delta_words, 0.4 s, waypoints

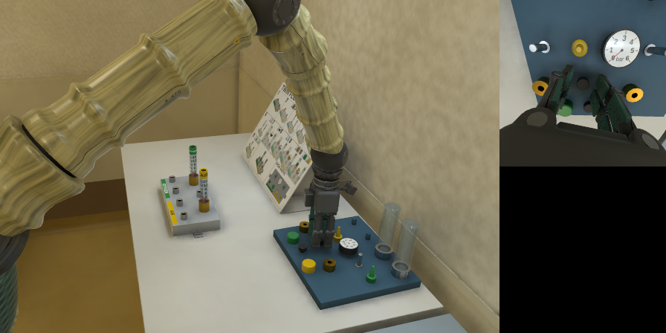R 198 693 990, 0 100 0, 5 0 -100, 40. Base. Camera 743, 1 45 89, 100 -3 0

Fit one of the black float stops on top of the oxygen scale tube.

R down 1 tipaway 0 close 25
